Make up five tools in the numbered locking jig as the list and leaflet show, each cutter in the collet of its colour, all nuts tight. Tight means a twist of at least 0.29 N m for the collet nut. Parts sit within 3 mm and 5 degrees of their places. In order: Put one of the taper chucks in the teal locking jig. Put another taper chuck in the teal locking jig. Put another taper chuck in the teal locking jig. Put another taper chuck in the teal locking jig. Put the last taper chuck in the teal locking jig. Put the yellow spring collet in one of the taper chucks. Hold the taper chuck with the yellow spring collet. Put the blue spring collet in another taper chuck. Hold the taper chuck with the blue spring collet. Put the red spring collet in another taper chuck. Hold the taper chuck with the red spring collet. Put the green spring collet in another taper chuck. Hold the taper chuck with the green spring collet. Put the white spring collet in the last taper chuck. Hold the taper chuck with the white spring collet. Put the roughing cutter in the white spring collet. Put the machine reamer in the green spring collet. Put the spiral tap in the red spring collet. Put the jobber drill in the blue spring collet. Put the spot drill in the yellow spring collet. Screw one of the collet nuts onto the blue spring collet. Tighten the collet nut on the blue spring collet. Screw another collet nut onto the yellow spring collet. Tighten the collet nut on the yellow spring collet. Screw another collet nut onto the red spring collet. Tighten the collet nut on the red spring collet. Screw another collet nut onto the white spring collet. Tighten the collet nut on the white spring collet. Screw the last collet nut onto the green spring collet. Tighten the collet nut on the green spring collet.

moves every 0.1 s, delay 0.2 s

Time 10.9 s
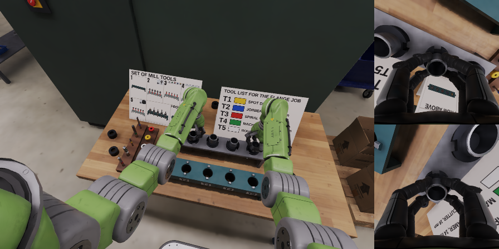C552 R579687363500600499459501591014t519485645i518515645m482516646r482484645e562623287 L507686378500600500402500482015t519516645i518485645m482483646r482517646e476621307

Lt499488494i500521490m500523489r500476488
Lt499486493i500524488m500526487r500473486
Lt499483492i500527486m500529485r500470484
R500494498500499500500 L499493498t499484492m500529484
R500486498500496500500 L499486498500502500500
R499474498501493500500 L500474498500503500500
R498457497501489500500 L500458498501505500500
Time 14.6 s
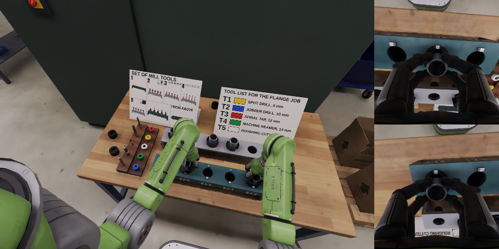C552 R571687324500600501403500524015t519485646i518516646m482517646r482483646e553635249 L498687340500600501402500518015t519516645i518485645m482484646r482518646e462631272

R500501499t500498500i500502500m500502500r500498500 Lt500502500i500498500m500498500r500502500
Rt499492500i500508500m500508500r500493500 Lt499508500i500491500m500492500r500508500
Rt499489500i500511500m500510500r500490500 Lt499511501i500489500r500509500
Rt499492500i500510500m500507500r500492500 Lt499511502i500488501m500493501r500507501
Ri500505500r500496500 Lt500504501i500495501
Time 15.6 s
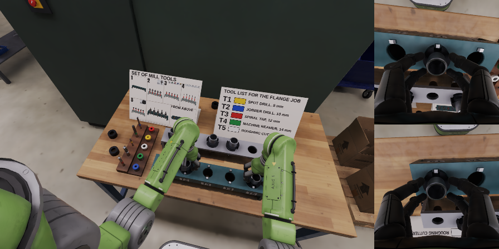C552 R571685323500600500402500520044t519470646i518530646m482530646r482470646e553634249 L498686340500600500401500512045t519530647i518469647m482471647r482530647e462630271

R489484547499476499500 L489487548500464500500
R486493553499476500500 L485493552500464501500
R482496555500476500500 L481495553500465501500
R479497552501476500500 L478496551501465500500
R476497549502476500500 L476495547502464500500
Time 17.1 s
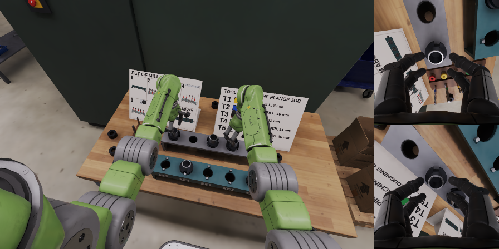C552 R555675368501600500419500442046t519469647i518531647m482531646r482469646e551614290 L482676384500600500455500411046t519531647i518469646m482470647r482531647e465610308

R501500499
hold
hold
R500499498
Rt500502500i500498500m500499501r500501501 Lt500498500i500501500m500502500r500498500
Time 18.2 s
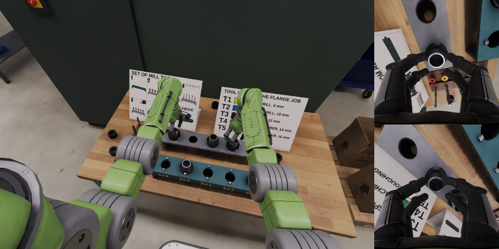C552 R555680368500600500419500442033t519475646i518523645m482525646r482475646e552615290 L482680384500600499455499411033t519525646i518477645m482477645r482524645e465612309

R500508499t500505501i500496501m500495501r500504501 L499508498t500495501i500504501m500504501r500496501
Rt500512500i500489500m500489500r500511500 Lt500488500i500511500m500512500r500489500
Rt500512500i500488500m500488500r500512500 Lt500488500i500511500m500512500r500488500
Rt500505498i500493498m500492498r500508498 Lt500494500i500505500m500506500r500495500
Rt500512494i500483492m500482492r500518492 Lt500493497i500508497m500511496r500491496
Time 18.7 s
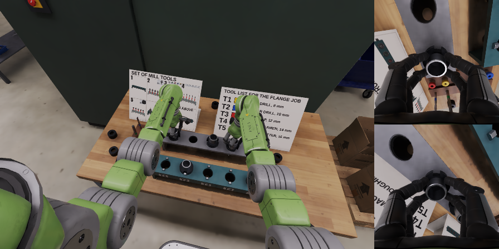C552 R555687368500600500419500442024t519480647i518520647m482520647r482479647e552617290 L482687384499600499455499411025t519520647i518479646m482480647r482520647e465614309

Rt500519489i500473485m500471484r500529484 Lt500485493i500521491m500523489r500479490
Rt500521489i500472485m500470483r500531483 Lt500480490i500528486m500530484r500472485
Rt499520490i500472485r500531483
R500497498i500472485m500471484 Lt499479490i500528486m500530484r500471485
R500496497 L501497497t499479489i500529485m500531483r500470484
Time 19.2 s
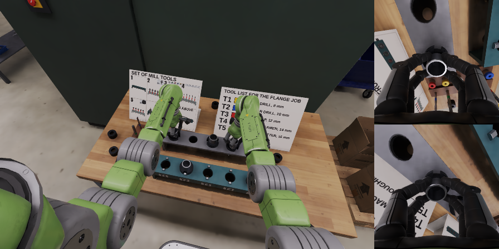C552 R555687368500600500419500442014t520485645i518515645m482515646r482483646e552617290 L482687384499600499455499411016t519516647i518484646m482484647r482516646e465614309

R500495497 Lt499478489i500530484m500532482
hold
hold
R500487498500502500500 L500488498501504500500
R500478498500506500500 L500478498501508500500
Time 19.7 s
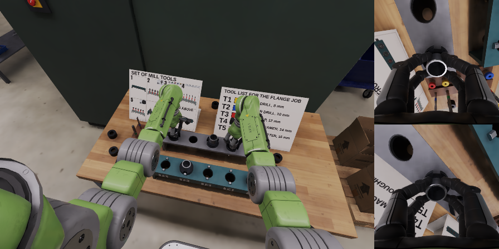C552 R555687367500600500419500442014t519485645i518515645m482515646r482483646e551618289 L482687383499600499455499411015t520515646i518484646m482484646r482515646e465614308

R500463498501510500500 L500462498501514500500e500492501
R499452496501512500500 L500451496500519500500e500489502
R498443491501513500500 L498442490500521500500
R496445483500514500500 L496445483500522500500
R493457473500514500500 L493457473500522500500
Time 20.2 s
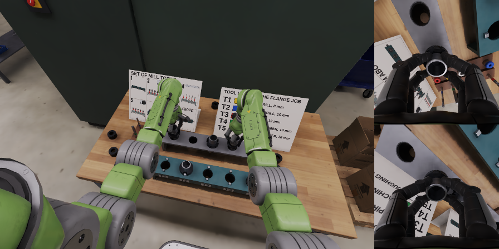C552 R555677366500600500412500452014t519485645i518515645m482515646r482483646e551616287 L482677382499600500439500421015t520515646i518484646m482484646r482515646e465614305

R490471464499514500500 L492471464500522500500
R488484454499514500500 L489483454499521500500
R487490448499514500500 L488489448499521500500
R489494446499514500500 L488493446499521500500
R491495448499514500500e497507458 L490495449499522500500
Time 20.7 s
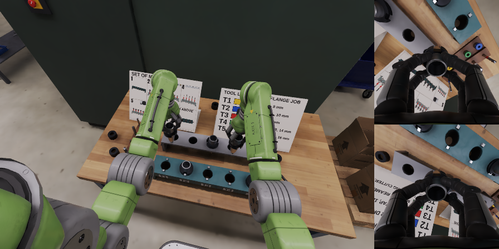C552 R551661353500600501403500475014t519485645i518515645m482515646r482484646e549617276 L479661368500600501414500449015t520515646i518484646m482485646r482515646e462614293

R493505456499514500500e499508463 L492505457499522501500
R495518466499514500500e499514470 L494517468499522501500e497508485
R498532478499514500500 L497532480499522500500
R499538488499513501500 L498539489500520500500t498479489i501530484m501531483r501470484
R499534495499511501500 L499535494500517500500i501530484m501531483r501470484
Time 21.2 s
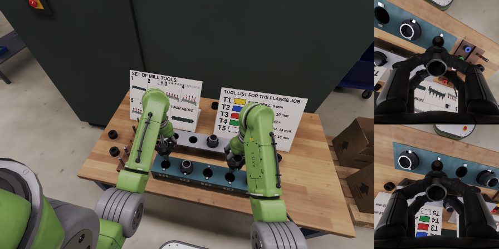C552 R547663331500600501400500499014t519485645i518515645m482515646r482484646e548623257 L474663347500600500401500485015t520515646i518484646m482485646r482515646e458620275

R499522497500508500500 L499522497500513500500i501530484m501531483r501470484
R500508497 L499508497i501530484m501531483r501470484
R500499496501502500500i501472485m501471484r501531483 L499500496501502500500i501530484m501531483r501470484
Li501530484m501531483r502470484
Li502530484m502531483r502470484
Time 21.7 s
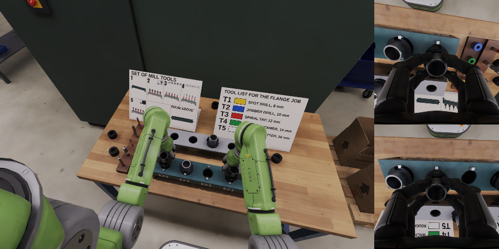C552 R546678327500600500401500516014t519485645i518515645m482515646r482484646e548632250 L473678343500600499401500511014t520515646i518484646m482485646r482515646e456628268

R500498499 L501497499500500500500i502530484m502531483r502470484
R500503500t498518491i501472485m501471484r501531483 L501502500500503500500i502530484m502531483r502470484
R500508500i501472485m501471484r501531483 L500508499500506500500i502530484m502531483r502470484
R500513499i501472485m501471484r501531483 L500513498500506500500i502530484m502531483r502470484
R500515498500500499500i501472485m501470484r501531483 L500514498t497479489i502530484m502531483r502470484
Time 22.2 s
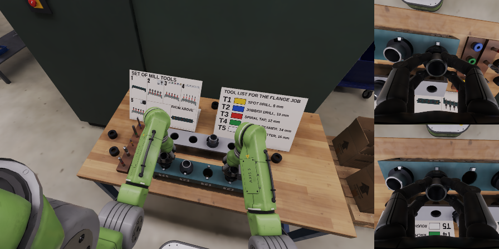C552 R547679328500600500401500517014t519485645i518515645m482515646r482484646e548632251 L474679344500600500401500513014t520515646i518484646m482485646r482515646e456629269

R500513498i501472485m501470484r501531483 L500512498i502530484m502531483r502470484
R500512498t499514494i501478490m501477489r501524488 L499512498t498484492i502524489m502524488r502477489
R500507498t500505498i500492497m500492497r500509497 L500506498t500494498i501509497m501509497r501492497
Rt500499500i500501500m500501500r500499500 L500500498500499500500t501500500i500499500m500500501r500501500
Rt500499500i500501500m500501500r500499500 Lt500501500m500499500r500501500e500508501
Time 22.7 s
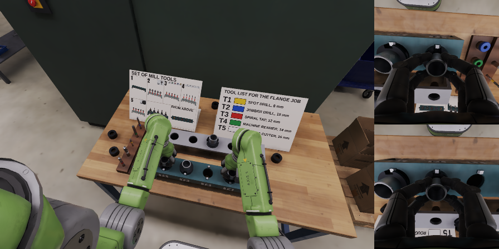C552 R547688328500600500401500517014t519485645i518515645m482515646r482484646e548635251 L473688344500600500402500518015t519515646i518484646m482484646r482515646e456632269

Rt500498500i500501500m500501500r500499500 Lt500501500i500498500m500499500r500501500
Rt500498500i500502500m500502500r500498500 L500501498t500502500i500498500m500498499r500502500
Rt499494500i500506500m500506500r500495500 L500501498500500500500t499506500i500495500m500494500r500505500
Rt499489500i500511500m500511500r500490500 Lt499512500i500489500m500489500r500511500
Rt499491501m500511500 Lt498510500m500490500r500512500
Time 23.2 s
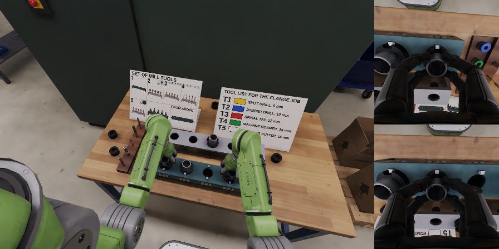C552 R547688328500600500401500517020t520482646i518518646m482518646r482481646e548635252 L474688345500600500402500518021t520518646i518481646m482482647r482518646e456633270

Rt500495501i500505501m500506500r500495500 Lt499505500i500495500m500495500r500507500
Rm500501500r500499500 Lr500502500
R500500500 Lr500499500
hold
hold
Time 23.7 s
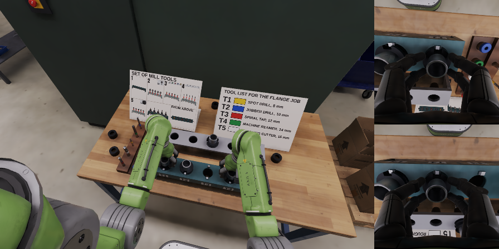C552 R547688328500600500401500517041t519472647i518528646m482529646r482472646e548636252 L474688344500600500402500518041t519529647i518471646m482472647r482529646e456633270

L500499500
hold
R500494498 L500495499500503500500
R501485498500501501500 L501486499500509500500
R506477496500502501500 L506477502501517500500t500503500i500497500m500497500r500502500e503497507
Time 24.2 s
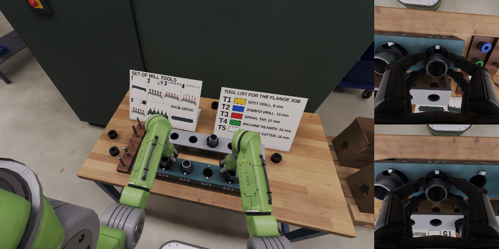C552 R547688328500600500401500517040t519472647i518528647m482528646r482472646e548636252 L474688345500600500402500518041t519528647i518472646m482472647r482529646e456633270

R516473492500504500500 L515473506500525500500e506497514
R529477486500504500500 L527476513500530500500t500502500e511494522
R541483480499504500500 L539485519500532500500
R548489476499504500500 L547494522500531500500
R551491475499505500500 L549498523500531500500
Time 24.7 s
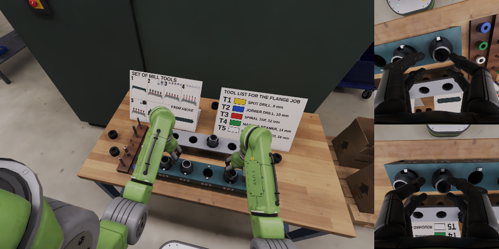C552 R553679326500600501402500521040t519472647i518528647m482528646r482472646e550633250 L479679348500600500413500549046t519531647i518469646m482470647r482530646e459632275

R551492475499505499500 L549498523500531499500
R550491474499505499500 L549499523500531499500
R550491474500504499500 L548499524501531499500
R550491474500504499500 L548498525501531499500
R551491474499504499500 L547498525501532499500
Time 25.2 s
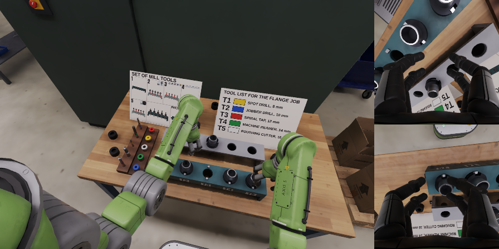C552 R577674313499600500404499529040t519472647i518528647m482528646r482472646e553631242 L503678359499600499452501588046t519531647i518469646m482469647r482530646e470627291

R550491474499505499500 L545498524501531499500
R551491475499505499500 L537498521502528499500
R551491475500505499500 L527497516502522499500
R550490474500504499500e518488506 L515498509501514499500
R550489474500504499500 L506499503501506499500
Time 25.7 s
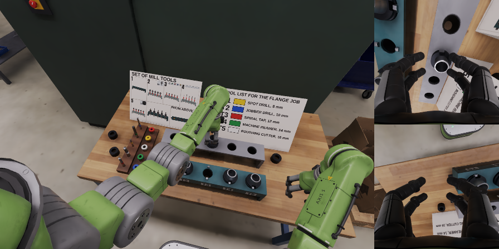C552 R603670300499600500407499536040t519472647i518528647m482528646r482472646e557627242 L526678372499600499504501600046t519531647i518469646m482469647r482530646e486615306

R549490474499504499500
R549490475499505499500
R549490475499505499500
R548491476500505499500
R541492479500504499500
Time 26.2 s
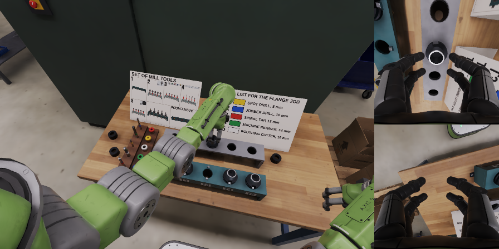C552 R629666288499600500410499543040t519472647i518528647m482528646r482472646e568622245 L531678374500600500517500599046t519531647i518469646m482469647r482530646e489612309

R530493484500503499500
R517495491 L498498499
R506497496
hold
hold
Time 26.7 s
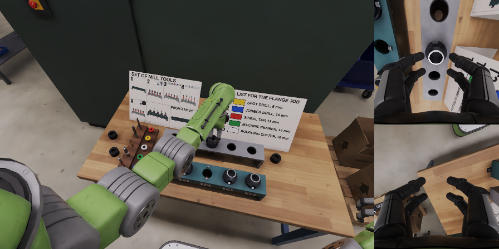C552 R647663279499600500413499549040t519472647i518528647m482528646r482472646e579618246 L530678374500600500517500599046t519531647i518469646m482469647r482530646e488612309

hold
hold
hold
R498500499
hold
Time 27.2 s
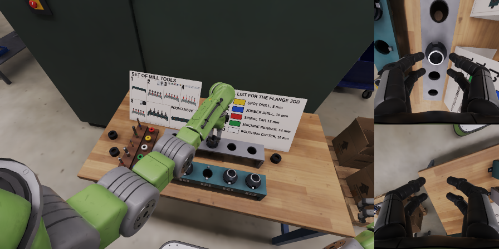C552 R648662278500600500413500549040t519472647i518528647m482528646r482472646e580618246 L531677374500600500516500599046t519531647i518469646m482469647r482530646e488612309

hold
hold
L498505499t500497500i500502500m500503500r500498500
L498512498t500498500i500503500r500497500
L498519498t500490498i500514497m500514497r500486497e500506501
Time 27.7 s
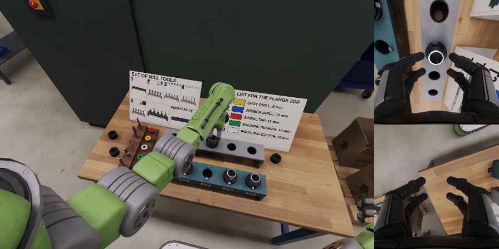C552 R647663278500600500413500549040t519472647i518528647m482528646r482472646e580618246 L531678374500600500516500599046t519531647i518469646m482469647r482530646e488612309

L498522498t500498500i500503500m500502500r500498500
L498520498t500493499i500508499m500509498r500492499
L498514499t500500501i500499502m500499501r500501502
L498508499t500494501i500505501m500506501r500494501
Lt500490501i500509501m500509501r500491501
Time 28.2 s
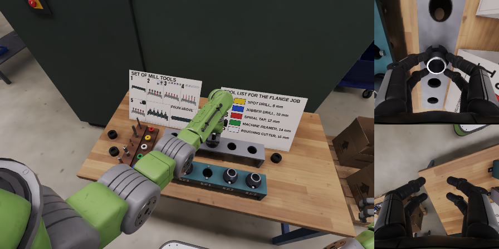C552 R647661278500600500413500549040t519472647i518528647m482528646r482472646e580618246 L530686374500600500516500599030t519523646i518477645m482478645r482522645e488613309

Lt500498500i500503500m500502500r500497500
Lt500495496i500511495m500511495r500489495
Lt500489493i500520490m500521490r500479489
Lt500487494i500520491r500478490
Lt500487495i500521490m500522490r500476489
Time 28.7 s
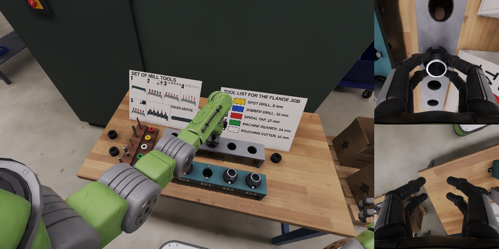C552 R647662278500600500413500549040t519472647i518528647m482528646r482472646e580618246 L530688374500600500516500599018t519517645i518483646m482482646r482518646e488613310

Lt499486494i500524488m500525488r500473487
L498493499500497500500t499484493i500527486m500528486r500470485
L498485499500493500500
L499471499500487500500
L500456498501481500500
L499444494501477500500
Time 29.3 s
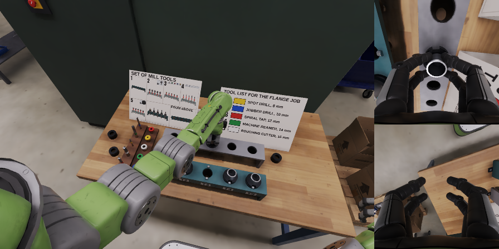C552 R647661278500600500413500549040t519472647i518528647m482528646r482472646e580618245 L530687373500600500512500599015t519515644i518484645m482484645r482517645e488613309

L497441488500475500500
L494449480499475499500
L492464470499476500500
L490478460499476500500
L489488452499475500500
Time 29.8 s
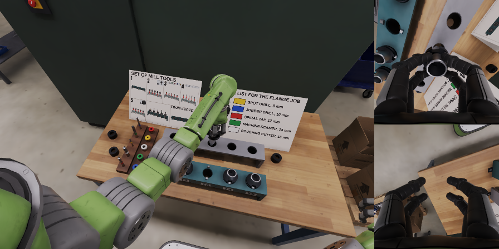C552 R647661278499600500413500549040t519472647i518528647m482528646r482472646e580618245 L529664370500600501473499596014t519515644i518485645m482484645r482517645e486611305

L488494447499475500500
L488495446499475500500
L490500452499475500500e484509466
Re500497501 L492511462499475500500e487512474
L494525473498476501500e489514481
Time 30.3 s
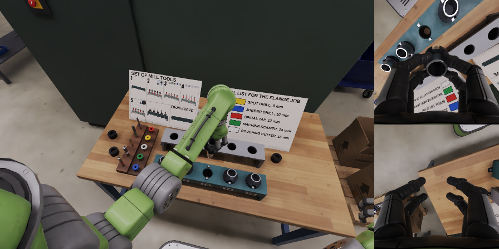C552 R647661278499600500413500549040t519472647i518528647m482528646r482472646e580618246 L524659346501600501435500576014t519515644i518485645m482484645r482517645e478616286

L497536483498476500500e492513486
L497539490499478500500
L498530495500482500500
L499516498500489500500
hold
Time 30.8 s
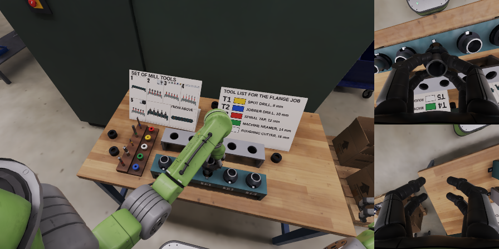C552 R648661279499600500413500549040t519472647i518528647m482528646r482472646e580617246 L521673334500600500409500542014t519515644i518485645m482484645r482517645e472623276

L499497498501499499500
hold
Lt499485493r501470483
L499496500500500500500
hold
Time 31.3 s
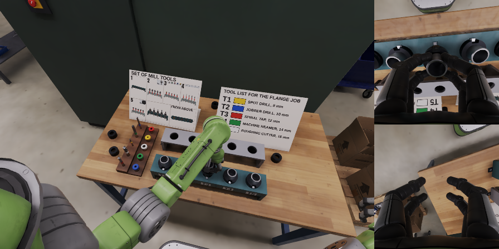C552 R648661278500600500413500549040t519472647i518528647m482528646r482472646e580617246 L521678334500600500406500533014t519515644i518485645m482484645r482517645e471625275

hold
L499506499500499500500
L499516499500498500500
L499520498500498500500
L499518499t499489495i501520491m501521491r501477489
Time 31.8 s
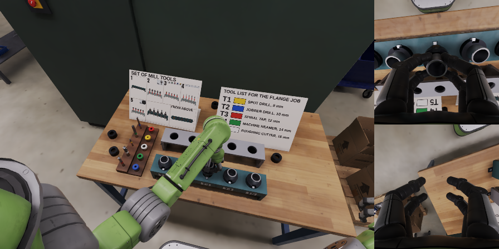C552 R648661278500600500413500549040t519472647i518528647m482528646r482472646e580617246 L521679334500600500405500533014t519515644i518485645m482484645r482516645e471625275

L499510499t500496498i500507497m500507497r500492497
Lt500501500i500499500m500499500r500501500
Lt500501500i500499500m500499500r500501500
Lt500502500i500499500m500499500r500501500
Lt500502500i500499500m500499500r500502500
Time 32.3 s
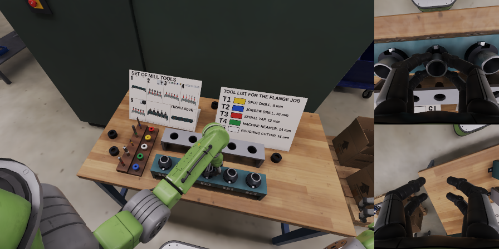C552 R648661279500600500413500549040t519472647i518528647m482528646r482472646e580617247 L522687334500600500405500531017t519516644i518483645m482483645r482518646e471628276

Lt499506500i500495500m500494500r500506500
Lt499510501i500491500m500491500r500508500
Lt499511502i500490501m500492501r500507501
Lt500505501i500494501
L499499498t500501501i500498501
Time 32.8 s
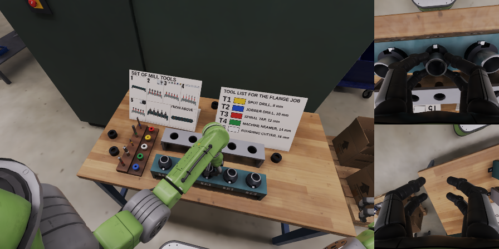C552 R648661279500600500413500549040t519472647i518528647m482528646r482472646e580617246 L522687334500600500405500531030t519523645i518477645m482477646r482523646e471628276

L499493499r500501500
L499486499
L499478499
L499473499
L499476499
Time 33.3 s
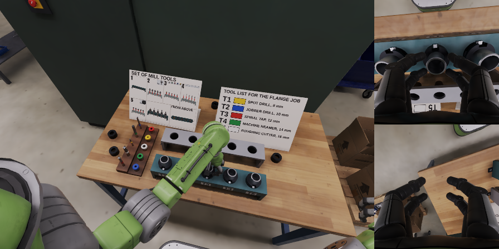C552 R648661279500600500413500549040t519472647i518528647m482528646r482472646e580617246 L522686334500600500405500531040t519528647i518472646m482473646r482527647e471627276

L498483499
L499491500
L499496500
hold
hold
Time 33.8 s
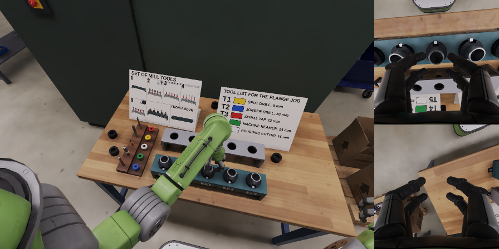C552 R648661279500600500413500549040t519472647i518528647m482528646r482472646e580617246 L522675334500600500405500531040t519528647i518472646m482473646r482528646e472624276

hold
hold
L498500499
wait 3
B503503500
B511512500
B522525501
B531535501
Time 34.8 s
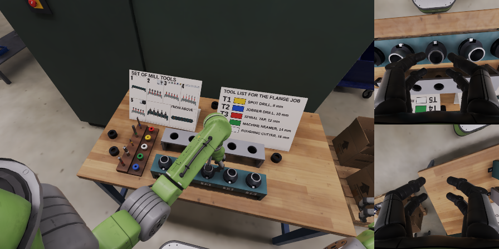C552 R647661279499600500413500549040t519472647i518528647m482528646r482472646e580617247 L521675334500600500405500531040t519528647i518472646m482473646r482528646e471624276

B534539502
B532535502
B523526501
B512513500
hold
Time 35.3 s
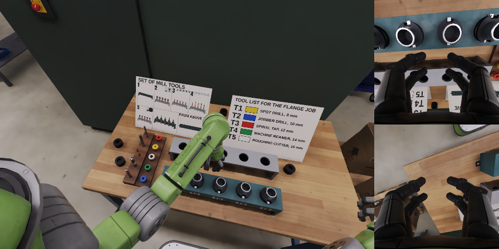C552 R647660279500600500413500549040t519472647i518528647m482528646r482472646e581617245 L521676334500600499405501531040t519528647i518472646m482472646r482528646e472624274

R507501489
hold
hold
hold
hold
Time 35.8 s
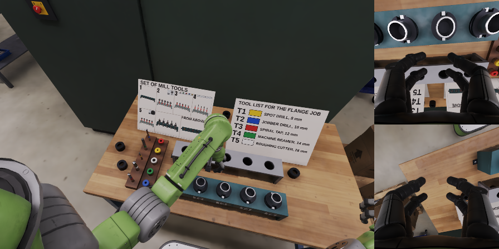C551 R647661279499600501413499549040t519472647i518528647m482528646r482472646e579617248 L521675334500600501405499531040t519528647i518472646m482472646r482528646e470624278

L497500502
hold
hold
hold
L492502503
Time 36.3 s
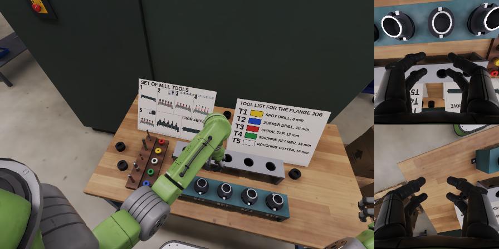C552 R648661278500600500413500549040t519472647i518528647m482528646r482472646e581617245 L522675334500600500405500531040t519528647i518472646m482472646r482528646e472623275

L481506511500499500500t500497500i500503500m500502500r500498500
L469510518t500495500i500505500m500505500r500495500
L461512522500498500500t500495500
L456513524t500499500i500501500m500501500r500499500
L454514524501498500500t500495498i500507498m500507498r500493498
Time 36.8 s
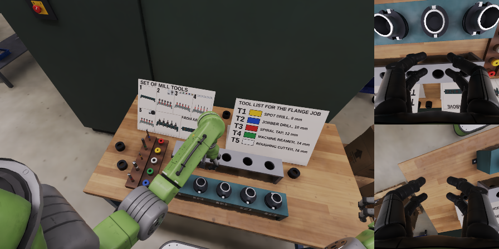C552 R647661279500600500413500549040t519472647i518528647m482528646r482472646e580617247 L515677338500600500405500530035t519525647i518474646m482474646r482526646e469625277

L454514525501498500500t500499500i500502500m500501500r500499500
L454514525501498500500t500497499i500504499m500504499r500496499
L454515526501498500500t500494499i500508498m500508498r500492498
L454516526501498501500t500501501i500499501m500499501r500501501
L454516526501498501500
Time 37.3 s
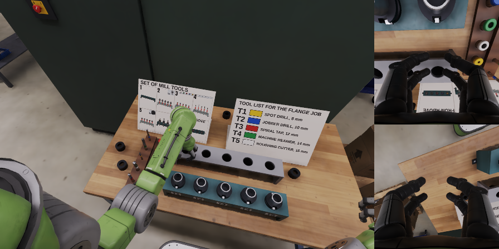C552 R648661279499600500413500549040t519472647i518528647m482528646r482472646e580617246 L493685351500600500404500527026t519521646i518479646m482479646r482521646e463628280

L455516525t500504501
L456516524501498500500
L459516522
L468513517501498501500
L479509511
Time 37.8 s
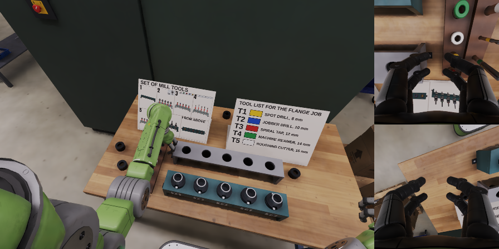C552 R648661279500600500413500549040t519472647i518528647m482528646r482472646e580617246 L470693365500600500403501524027t519522647i518479647m482479647r482521647e458629288

L490504505
L496501501
hold
hold
L499505500t500498500i500502500m500501500r500498500
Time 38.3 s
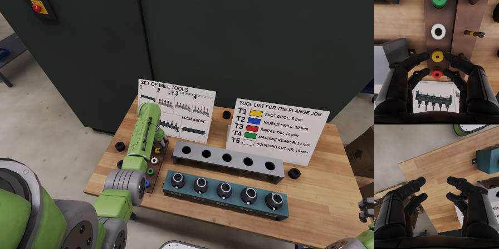C552 R648661279500600500413500549040t519472647i518528647m482528646r482472646e580617246 L461698370500600500402500522027t519522647i518478647m482479647r482522647e455629293

L498513501500500499500t500497499i500506498m500505498r500495498
L498520501t500499500i500501500m500501500r500499500
L498523501
L499522499i500498501m500499501
L500516499t500498500i500502500m500502500r500498500
